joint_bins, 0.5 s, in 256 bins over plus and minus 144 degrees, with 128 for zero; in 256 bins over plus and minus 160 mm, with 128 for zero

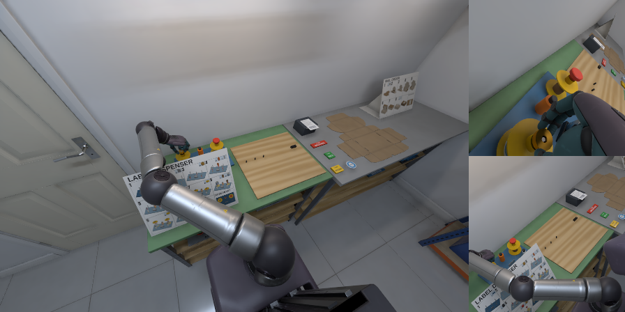R joints -43 78 -66 40 27 82 90, 696 174 121, 0 0 -100, 21 -98 0, 22, tips 13 26 124, 24 64 125, 6 64 125, -10 43 56, -22 41 51. Torso joints 700. Base. Camera 16 126 764, 62 -25 -75, -37 -93 0

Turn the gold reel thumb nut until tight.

120 123 129 147 127 106 107 95 125 112 131 130 141 130 128 142 131 128 127 130 128 127 129 127 128 128 128
